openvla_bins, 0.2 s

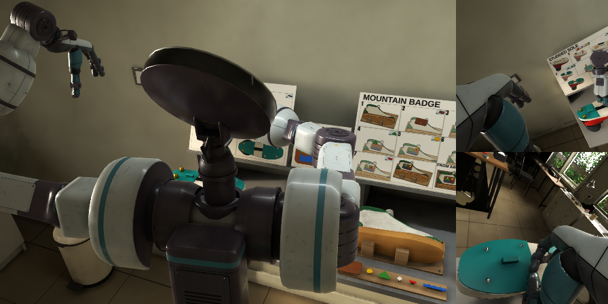R -36 87 1695, 10 82 56, -88 33 -34, 2, tips 25 41 133, 31 72 136, 9 54 86. L -421 -213 1354, 10 82 56, -24 56 -79, 119, tips 21 14 152, 30 -130 154, 6 -130 154. Base. Camera 1216, -10 -82 -56

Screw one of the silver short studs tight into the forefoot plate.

128 128 128 128 128 128 0 128 128 128 129 127 128 128 128 126 128 128 128 128 128 128 255 128 128 128 128 128 128 128 128 128 128 128 128
